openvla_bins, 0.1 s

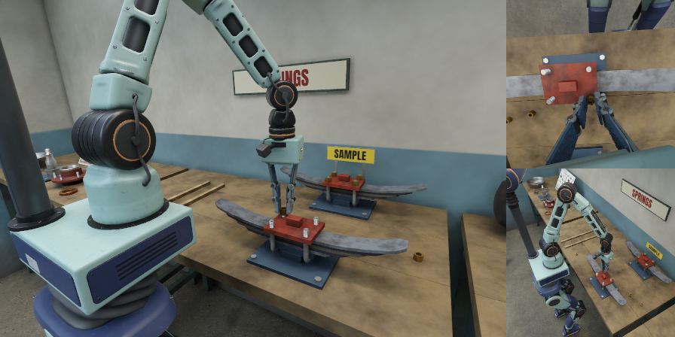R 80 96 706, 5 95 29, -93 -6 37, 18. Base. Camera 431, -6 -96 -29

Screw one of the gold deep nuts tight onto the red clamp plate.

128 128 128 130 168 140 0 128 128 128
